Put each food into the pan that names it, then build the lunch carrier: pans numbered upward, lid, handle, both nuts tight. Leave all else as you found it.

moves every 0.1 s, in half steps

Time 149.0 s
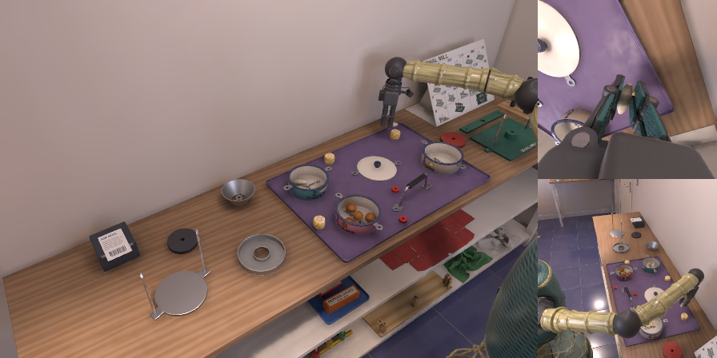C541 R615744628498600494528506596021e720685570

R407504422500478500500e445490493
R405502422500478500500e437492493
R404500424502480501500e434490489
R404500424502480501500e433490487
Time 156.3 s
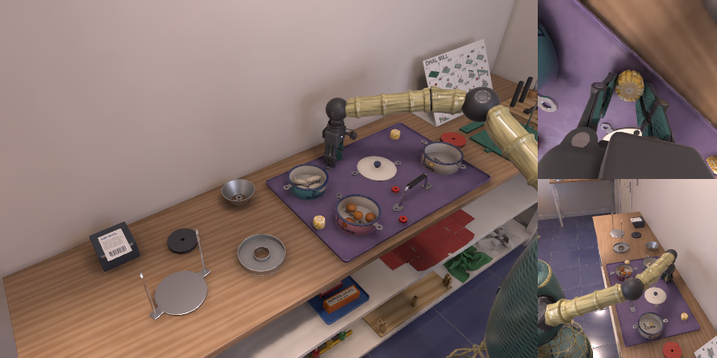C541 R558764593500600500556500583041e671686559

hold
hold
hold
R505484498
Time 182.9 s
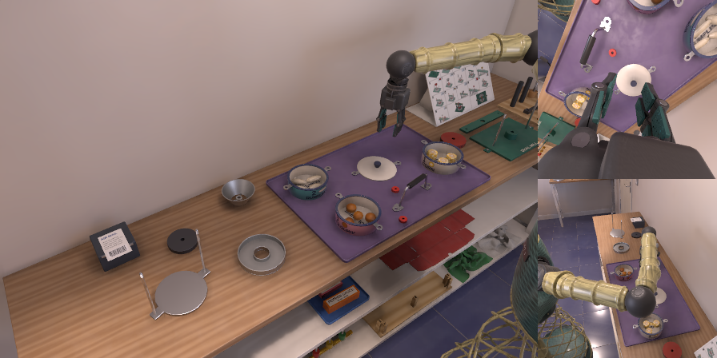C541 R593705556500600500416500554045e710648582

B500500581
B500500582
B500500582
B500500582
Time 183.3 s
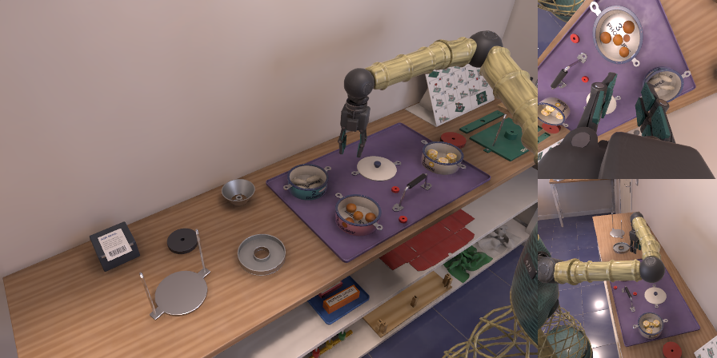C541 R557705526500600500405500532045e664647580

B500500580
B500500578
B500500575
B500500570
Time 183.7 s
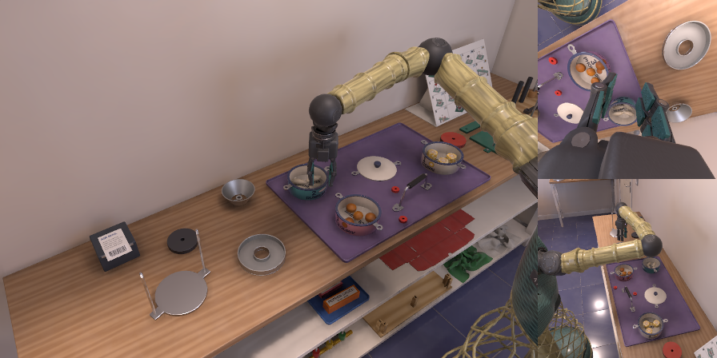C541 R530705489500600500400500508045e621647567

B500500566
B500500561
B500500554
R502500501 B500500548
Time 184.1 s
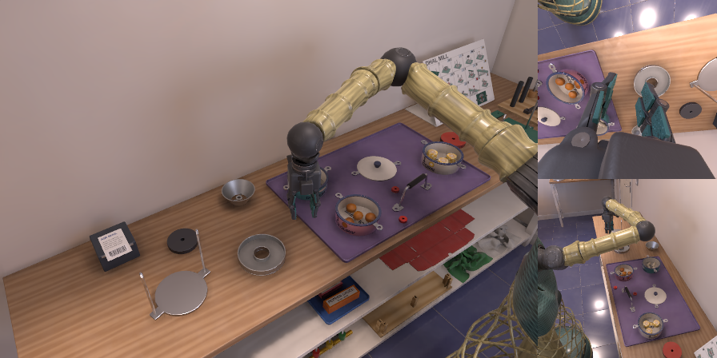C541 R516705457500600500401500490045e591647550

B500500541
R502498501 B500500534
R502498501 B500500526
B500500517
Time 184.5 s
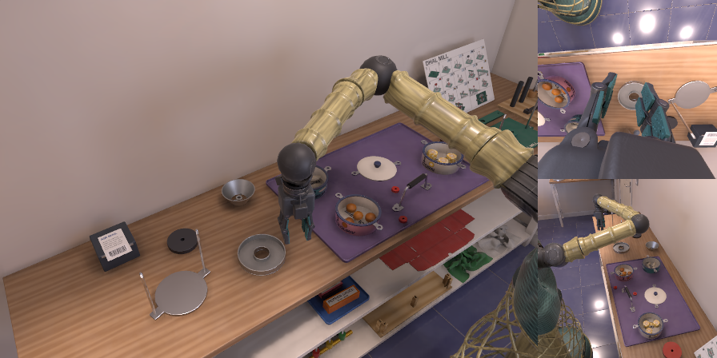C541 R510705437500600500402500479045e575648538

R503498503 B500500509
B502500503
B509500500
B518500499
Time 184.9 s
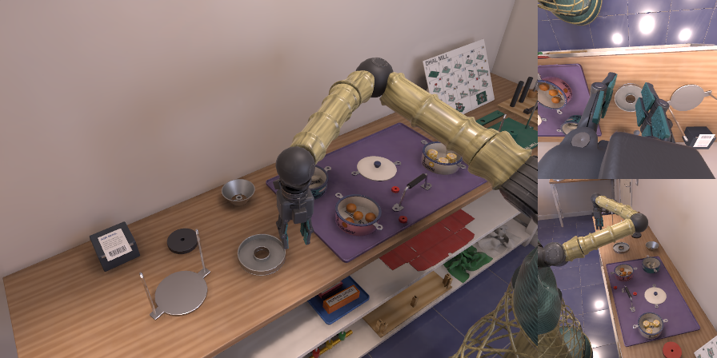C541 R509705434500600500403500477045e571648536

B527500499
B536500500
B544500500
B551500500
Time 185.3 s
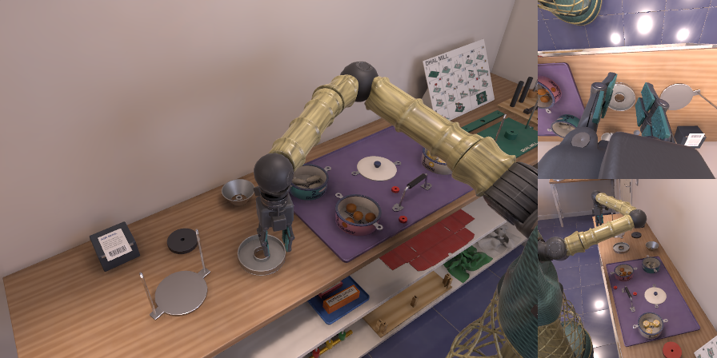C541 R495705428500600500403500477045e558648530

B557500500
B562500500
B566500500
B568500500
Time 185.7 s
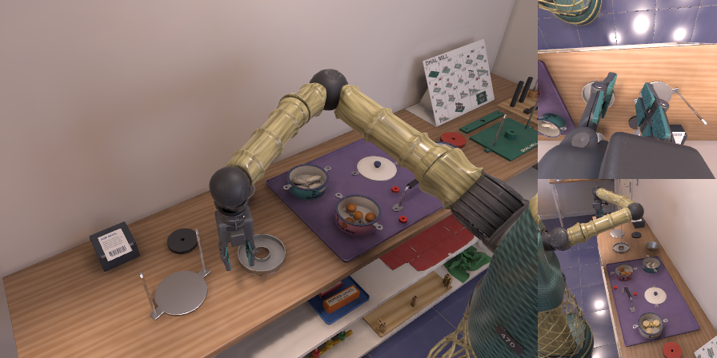C541 R471705416500600500403500477045e534648518

B568500500
B567500500
B565500501
B562500501
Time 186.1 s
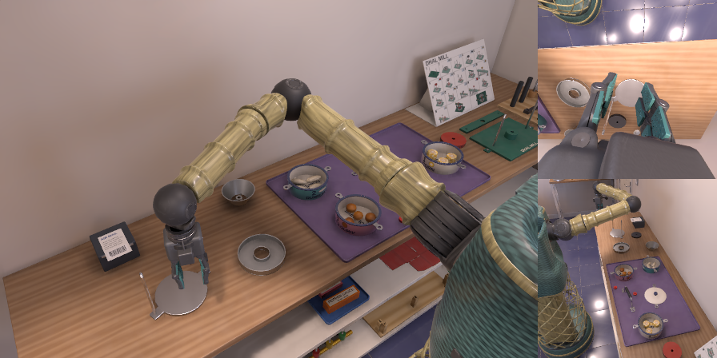C541 R444705404500600500403500477045e507648506

B557500500
B551500500
B544500500
B535500500
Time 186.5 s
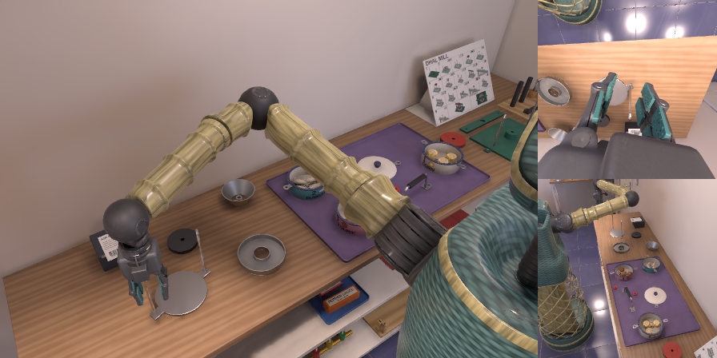C541 R423706394500600500403500477045e486648496

B527500500
B518500500
B508500500
B501500497
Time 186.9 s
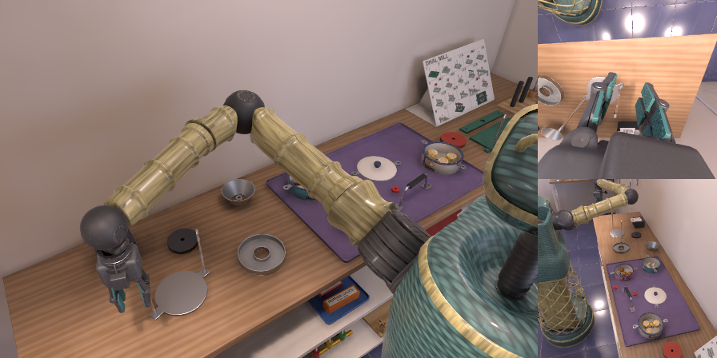C541 R415706390500600500403500477045e479648492

B499500491
B500500483
B500500475
R499502502 B500500467
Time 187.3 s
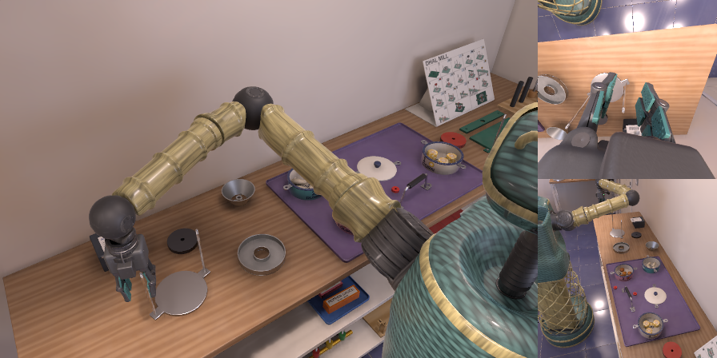C541 R418705399500600500402500482045e486648498

B500500459
B499500453
B499500446
R502498501 B500500440
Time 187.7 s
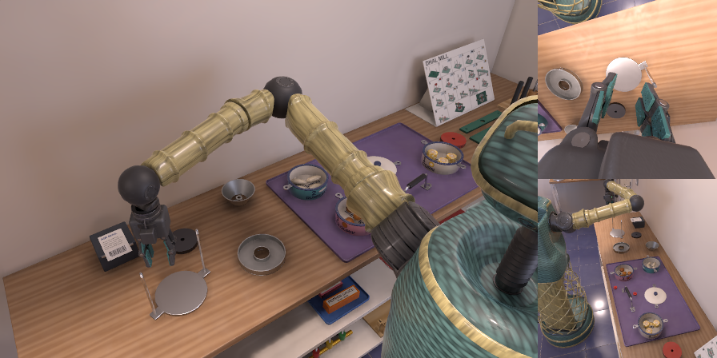C541 R427706425500600500400500496045e508648513

B500500435
B500500431
B500500427
B500500424
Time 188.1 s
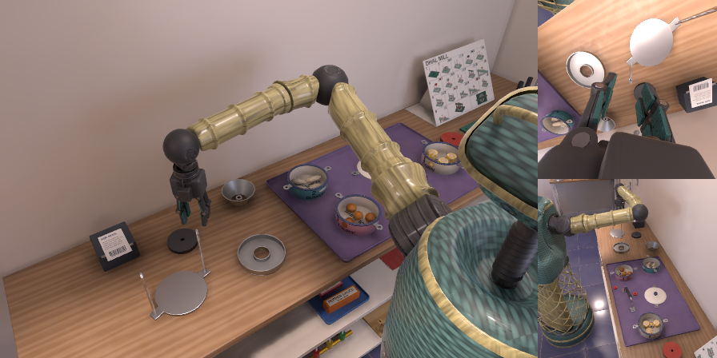C541 R446706460500600500401500517045e543648529

B500500420
B500500419
B500500418
R501498498 B500500417
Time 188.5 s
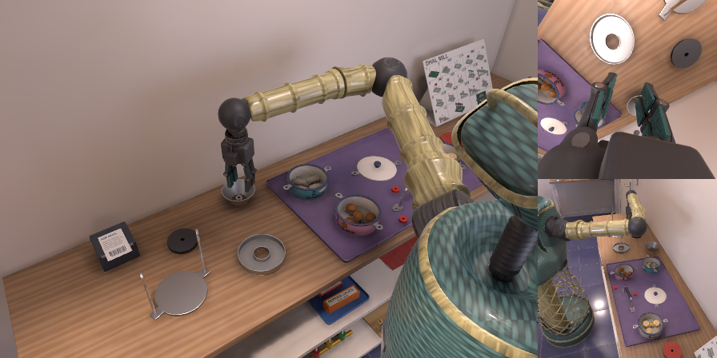C541 R477706495500600500409500540045e589648538

B500500418
B500500419
B500500422
B500500424
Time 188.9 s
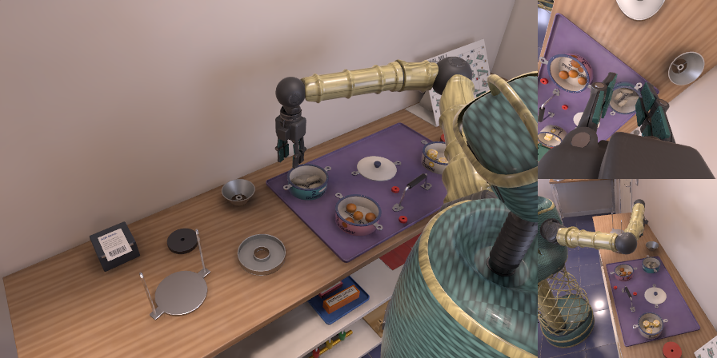C541 R516705521500600500421500562045e635649536

B500500428
B500500432
B500500437
B500500442
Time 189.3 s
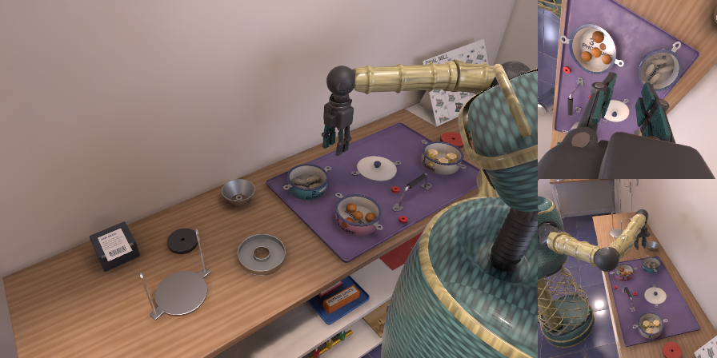C541 R553705535500600500436500577045e672649525

R497500497 B500500448
B500500455
B500500462
R496498499 B500500469
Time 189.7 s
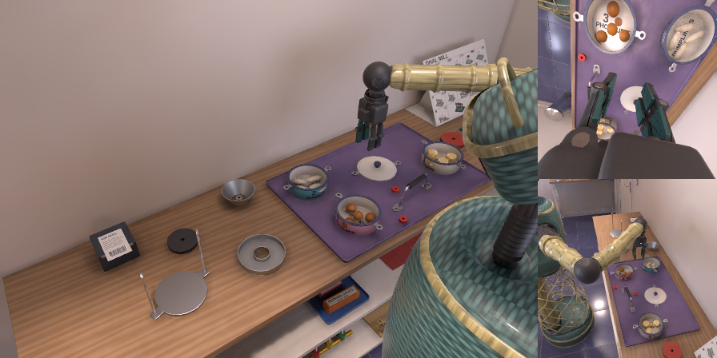C541 R579706540500600500447500585045e695648513

B500500477
B500500485
R494500498 B500500493
hold
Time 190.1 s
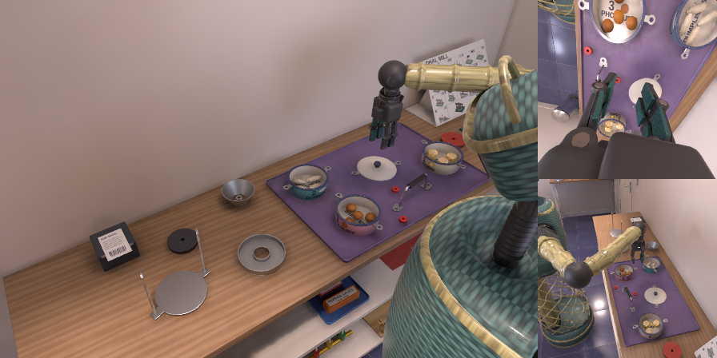C541 R588705541500600500452500588045e703648508

hold
hold
hold
hold
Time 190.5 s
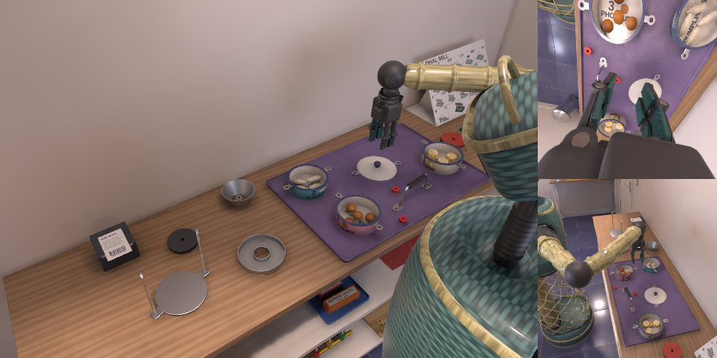C541 R588705541500600500452500588045e703648508

Re499486497
Re498468493
Re496462492
Re496464492
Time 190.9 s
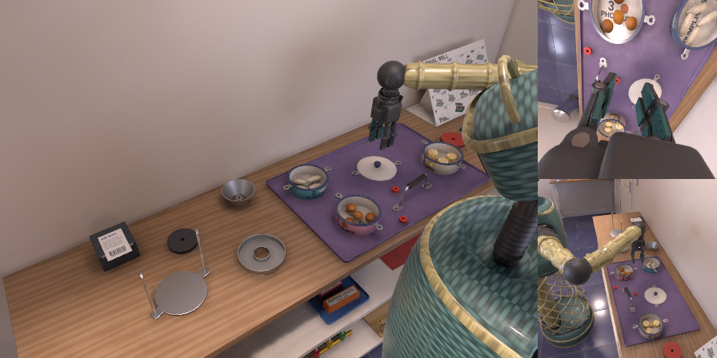C541 R587706541500600500452500588045e702643507

Re494462492
Re493458489
Re491454488
Re489452488
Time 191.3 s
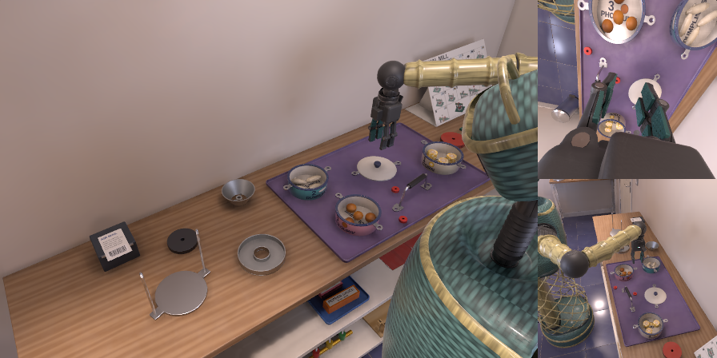C541 R587706541500600500452500587045e701634505

Re488450487
Re486448486
Re484444484
Re481442483
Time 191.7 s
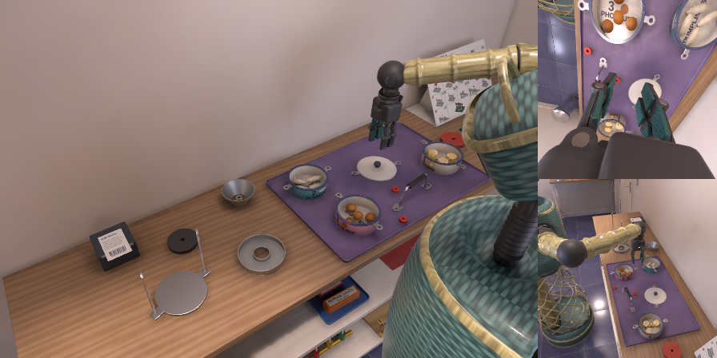C541 R587706541500600500452500587045e698622502

R501498498e477440481
Re479448482
hold
hold
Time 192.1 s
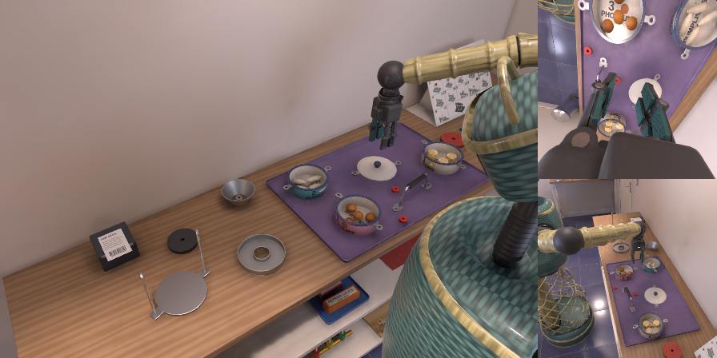C541 R587706541500600500452500587045e694612499

hold
R505502504500510500500
R511506506500524500500
R518510509500540500500
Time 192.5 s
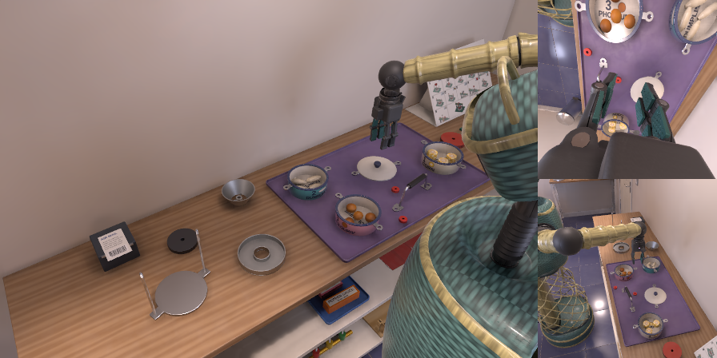C541 R589706542500600500459500591045e694612498

R528516512500552500500
R533520516500562500500e512496491
R534522518501568498479e512496491
R536522519501572498500e508494490
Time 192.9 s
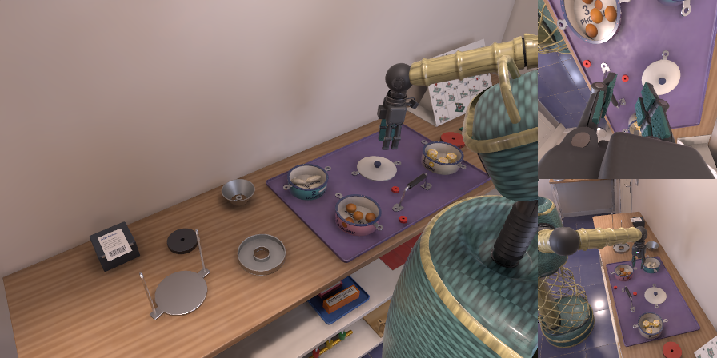C541 R595711546500600499504501600045e697611496

R536520517503572499500e507490487
R534520516502570501500e505486487
R534520516500570500500e501484490
R536520519501570498500e499484491
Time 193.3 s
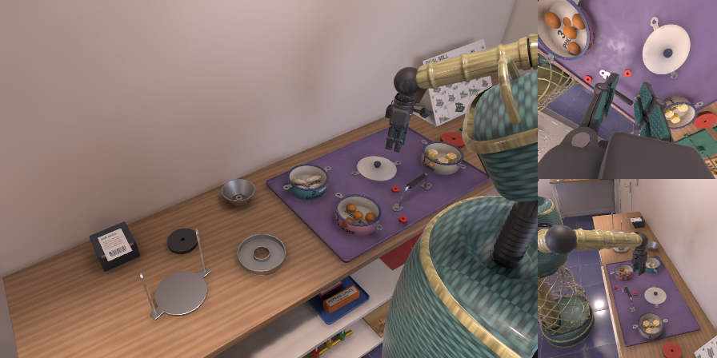C541 R603716550499600500555501584028e698609494

R536522519501570498500e495482490
R536522519500570500500e493482491
R536520517500570500500e491480490
R536520517503570499500e487478493
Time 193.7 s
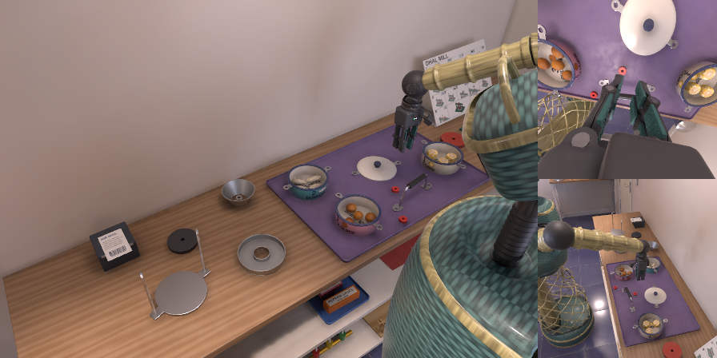C541 R612721554499600499590501543024e697605492

R534520518503570499500e485478495
R534520518500570500500e482480496
R534522516500570500500e462462495
R536520517501570498500e443448495
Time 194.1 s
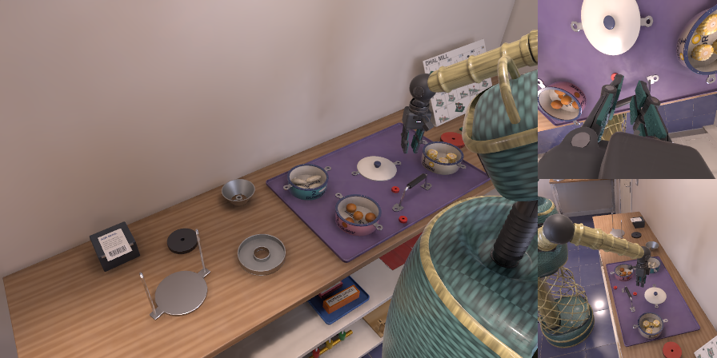C541 R620726558499600500600501491024e692599491

R534518518501570498500e448460498
R534520518501572498500e461478503
R536520517500572500500e466484505
R538522520502570501500e468486506
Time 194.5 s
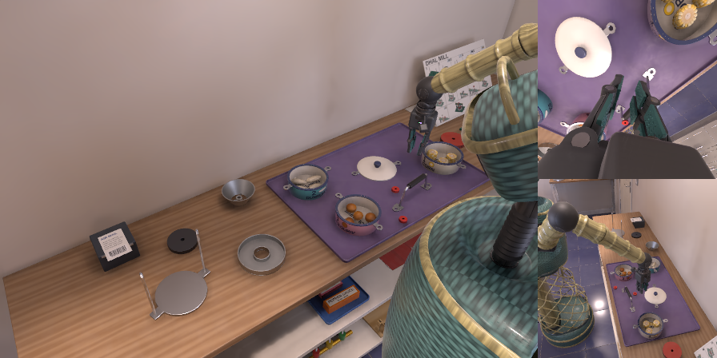C541 R627731562500600500580500441024e682593491

R536520519503570499500e466488507
R534520516501570498500e465492509
R534520516500570500500e464494511
R534520518500570500500e466496513
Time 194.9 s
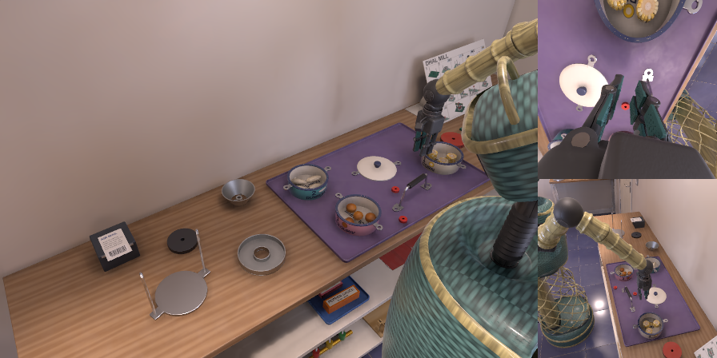C541 R635735567500600500539500408024e675591493

R536522519500570500500e465498515
R538522520503570499500e465500515
R534520516503570499500
R534520516500570500500
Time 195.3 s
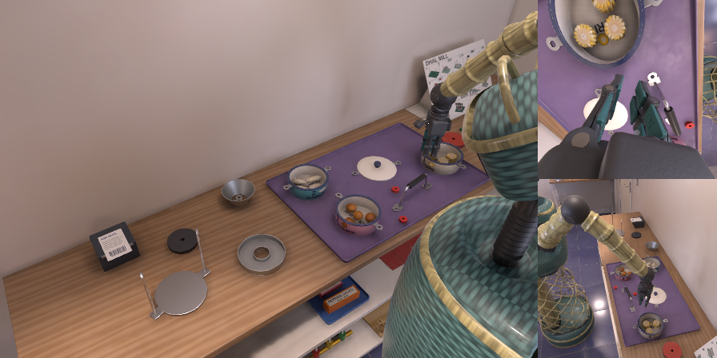C541 R644741571500600500485500401024e668591497

R534520518500568500500e470508519
R532520518501564498500e472510518
R529518514503556499500
R521512507502542501500
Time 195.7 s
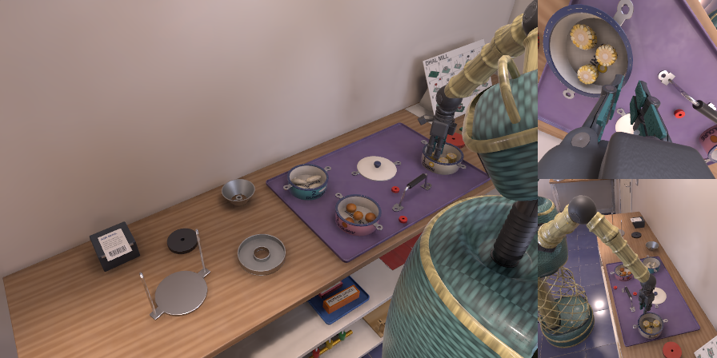C541 R651745575500600500441500420024e662594501

R511504506500526500500
R506500502500514500500
R502500501
hold
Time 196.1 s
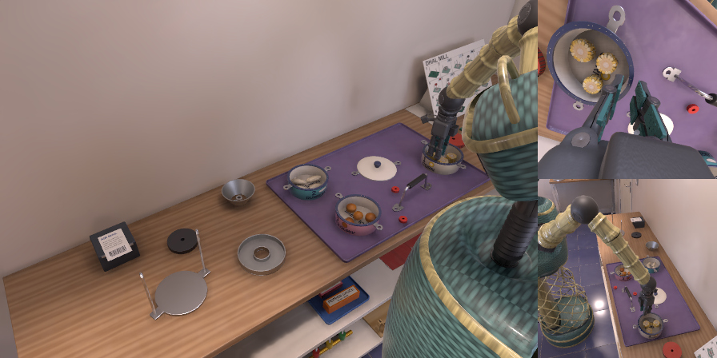C541 R653746576499600500430500428024e660594501

R501498498501498498500
R499498497
hold
hold
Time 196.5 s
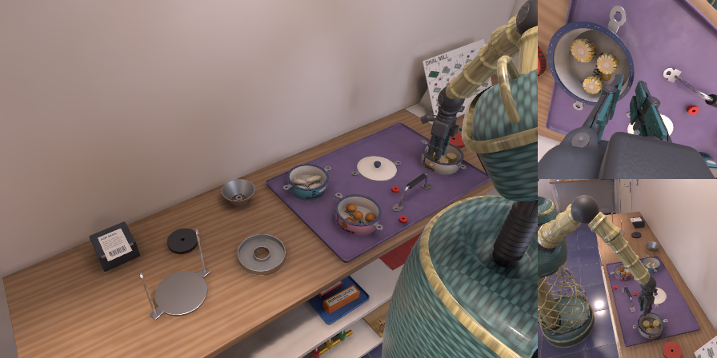C541 R653746576500600500431500428024e659594502

hold
hold
hold
R501498498
hold
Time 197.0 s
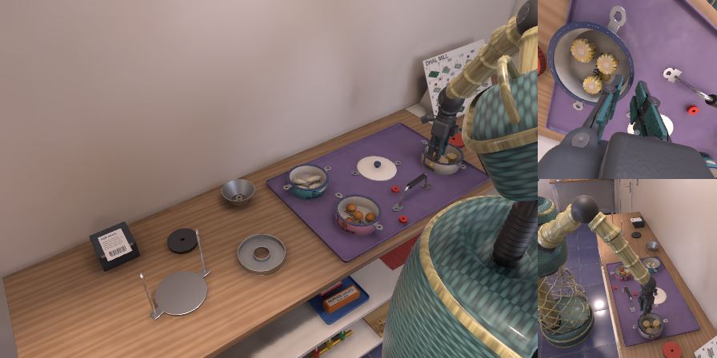C541 R653746576500600500431500428024e660594501

hold
R499498497
hold
R499500497
R499512497
